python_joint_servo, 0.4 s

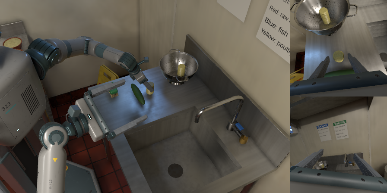R joints 67 24 -41 135 44 -65 -120, 559 67 1433, 57 82 -7, 76 -55 -35, 128. L joints -19 57 16 127 -145 91 64, 435 587 967, 35 33 -88, 69 -72 0, 77. Torso joints 840. Camera 788 -433 2058, -23 63 -74, 94 35 0
right.servo_j([1.175, 0.412, -0.722, 2.350, 0.763, -1.142, -2.095])
right.gripper.move(0.128)
left.servo_j([-0.337, 1.000, 0.281, 2.214, -2.531, 1.584, 1.112])
left.gripper.move(0.077)
torso.move(0.840)

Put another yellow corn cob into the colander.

left.servo_j([-0.303, 0.976, 0.213, 2.116, -2.573, 1.505, 1.079])
left.gripper.move(0.066)
